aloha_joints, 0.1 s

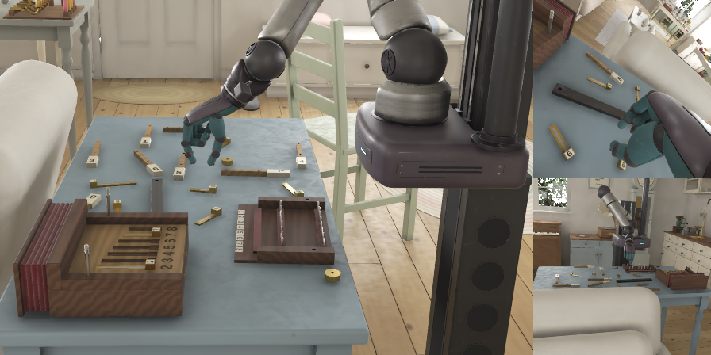R joints 71 49 60 133 45 -34 -77, 450 -90 884, 4 -1 -100, 99 -15 4, 10, tips 14 29 124, 15 65 126, 7 43 74, -10 41 66, -21 39 59. Torso joints 694. Base. Camera 397 1419 1431, -5 -93 -36, -100 4 2
[1.231, 0.853, 1.045, 2.317, 0.793, -0.586, -1.338, 0.11, 0.014, 0.029, 0.124, 0.015, 0.065, 0.126, 0.007, 0.043, 0.074, -0.010, 0.041, 0.066, -0.021, 0.039, 0.059, 0.694, 0.000, 0.000, 0.000]

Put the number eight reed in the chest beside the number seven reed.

[1.385, 0.983, 0.956, 2.275, 0.608, -0.542, -1.385, 0.11, 0.015, 0.029, 0.124, 0.015, 0.065, 0.126, 0.006, 0.043, 0.074, -0.010, 0.041, 0.065, -0.021, 0.039, 0.059, 0.694, 0.000, 0.000, 0.000]
